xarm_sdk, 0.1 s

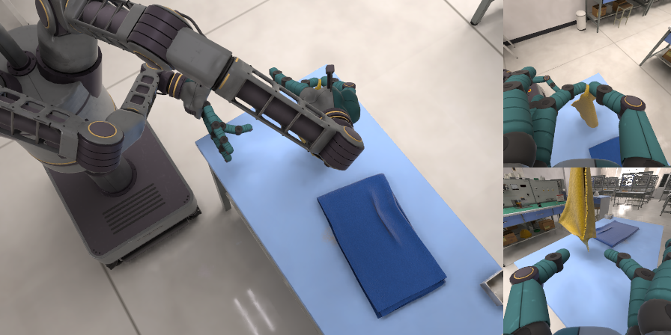R 404 537 969, 78 61 -17, 62 -79 0, 81, tips 0 -56 232, 37 164 206, 0 53 235, -37 164 207. L 562 679 1230, -71 41 -57, 50 87 -1, 0, tips 0 17 229, 37 -124 232, 0 -12 231, -37 -124 232. Camera 1093 176 2396, -34 17 -93, 54 84 -5
right.set_servo_cartesian([404.4, 537.0, 968.6, -179.9, -80.2, 37.9])
right.set_gripper_position(341)
right.move_thumb(0.0, -56.0, 231.9)
right.move_index(36.8, 164.4, 206.3)
right.move_middle(0.0, 53.3, 234.6)
right.move_ring(-36.8, 164.2, 206.5)
left.set_servo_cartesian([561.8, 679.2, 1229.8, -179.4, -55.4, 149.5])
left.set_gripper_position(1)
left.move_thumb(0.0, 16.8, 229.4)
left.move_index(36.8, -123.9, 232.3)
left.move_middle(0.0, -11.7, 231.5)
left.move_ring(-36.8, -124.2, 232.4)

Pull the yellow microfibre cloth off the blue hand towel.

right.set_servo_cartesian([404.2, 537.3, 968.6, -179.9, -80.2, 37.9])
right.set_gripper_position(342)
right.move_index(36.9, 164.1, 206.8)
right.move_middle(0.0, 53.1, 234.6)
left.set_servo_cartesian([561.7, 679.3, 1229.9, -179.5, -55.4, 149.6])
left.set_gripper_position(0)
left.move_thumb(0.0, -3.2, 219.7)
left.move_index(36.9, -124.5, 232.2)
left.move_middle(0.0, 20.1, 214.7)
left.move_ring(-36.9, -124.0, 231.7)
